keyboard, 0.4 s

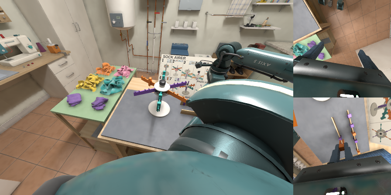R 320 343 397, 1 100 0, 34 0 94, 15. L -409 38 31, 0 100 0, -74 0 -67, 110. Base. Head -42 44. Camera 544, 0 69 72, 100 0 0

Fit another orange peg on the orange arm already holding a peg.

R> a82 r62 w33 e6 x15
